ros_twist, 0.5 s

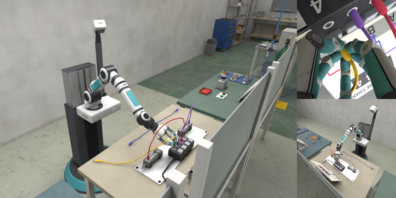R 837 39 118, 75 37 -55, 51 21 83, 17, tips 0 -20 143, 10 -4 146, 9 9 145, -12 12 145, -14 -5 147. Base. Camera 1399 -951 1009, -55 69 -46, 77 64 3

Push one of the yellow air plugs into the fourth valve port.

twist: {linear: {x: 0.002, y: 0.000, z: -0.044}, angular: {x: 0.00, y: 0.00, z: 0.00}}
gripper: {position: 0.003}
thumb: {thumb_x: 0.000, thumb_y: 0.000, thumb_z: 0.000}
index: {index_x: 0.000, index_y: 0.000, index_z: 0.000}
middle: {middle_x: 0.000, middle_y: 0.000, middle_z: 0.000}
ring: {ring_x: 0.000, ring_y: 0.000, ring_z: 0.000}
little: {little_x: 0.000, little_y: 0.000, little_z: 0.000}
cmd_vel: {linear: {x: 0.000, y: 0.000}, angular: {z: 0.000}}
